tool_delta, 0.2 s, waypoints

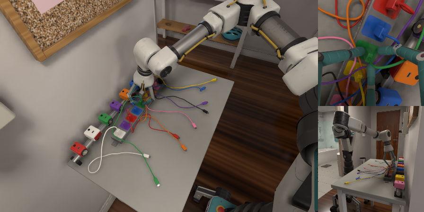R -115 633 531, -22 97 8, -81 -23 54, 26, tips 0 -19 200, 17 10 200, -17 10 199. Base. Camera 681, -3 79 62, 100 4 0

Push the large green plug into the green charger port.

R500503485500500500505t500500499i503502500m495501501 B500500500
